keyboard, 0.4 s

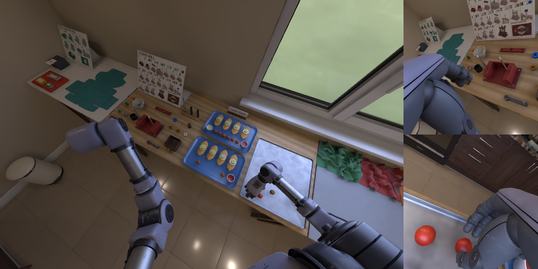R 303 880 92, 0 100 0, -68 0 -73, 30, tips 15 24 125, 22 68 126, 5 69 125, -11 40 66, -27 38 60. L -340 523 270, 0 100 0, 42 0 -91, 96, tips 15 12 123, 26 -105 124, 5 -106 125, -16 -106 122, -40 -102 103. Base. Camera 913, 0 88 48, 100 0 0

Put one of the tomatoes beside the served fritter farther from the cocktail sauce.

R> f9 x24 thumb 0 4 0 index -1 -6 0 middle 0 -5 0
